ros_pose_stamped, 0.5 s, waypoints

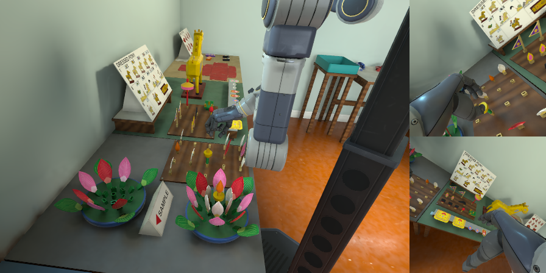R 362 -401 400, 0 0 -100, 91 42 0, 96, tips 15 -12 123, 21 106 124, 4 106 125, -13 107 122, -28 104 102. L 350 68 144, 17 13 -98, -77 -60 -21, 20, tips 15 -30 125, 24 -64 125, 6 -64 125, -10 -40 66, -22 -39 60. Base. Camera -132 666 604, 57 -63 -53, -72 -69 5
right_pose: {position: {x: 0.3618, y: -0.4007, z: 0.4005}, orientation: {x: 0.537, y: 0.843, z: -0.001, w: 0.001}}
right_gripper: {position: 0.0960}
right_thumb: {thumb_x: 0.0150, thumb_y: -0.0121, thumb_z: 0.1231}
right_index: {index_x: 0.0211, index_y: 0.1057, index_z: 0.1242}
right_middle: {middle_x: 0.0040, middle_y: 0.1063, middle_z: 0.1253}
right_ring: {ring_x: -0.0125, ring_y: 0.1067, ring_z: 0.1216}
right_little: {little_x: -0.0281, little_y: 0.1044, little_z: 0.1022}
left_pose: {position: {x: 0.3496, y: 0.0675, z: 0.1437}, orientation: {x: -0.894, y: 0.435, z: -0.047, w: 0.097}}
left_gripper: {position: 0.0196}
left_thumb: {thumb_x: 0.0146, thumb_y: -0.0296, thumb_z: 0.1245}
left_index: {index_x: 0.0236, index_y: -0.0641, index_z: 0.1251}
left_middle: {middle_x: 0.0059, middle_y: -0.0643, middle_z: 0.1255}
left_ring: {ring_x: -0.0096, ring_y: -0.0400, ring_z: 0.0656}
left_little: {little_x: -0.0216, little_y: -0.0392, little_z: 0.0596}
base: {forward: 0.0000, left: 0.0000, turn_left: 0.000}

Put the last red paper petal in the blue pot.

right_pose: {position: {x: 0.3617, y: -0.4016, z: 0.4002}, orientation: {x: 0.537, y: 0.843, z: 0.000, w: 0.001}}
right_thumb: {thumb_x: 0.0149, thumb_y: -0.0120, thumb_z: 0.1231}
left_pose: {position: {x: 0.3256, y: -0.0004, z: 0.0990}, orientation: {x: -0.890, y: 0.433, z: -0.064, w: 0.126}}
left_gripper: {position: 0.0195}
left_thumb: {thumb_x: 0.0145, thumb_y: -0.0297, thumb_z: 0.1245}
left_index: {index_x: 0.0236, index_y: -0.0642, index_z: 0.1250}
left_middle: {middle_x: 0.0059, middle_y: -0.0642, middle_z: 0.1254}
left_little: {little_x: -0.0215, little_y: -0.0392, little_z: 0.0597}
base: {forward: -0.0001, left: -0.0001, turn_left: 0.000}
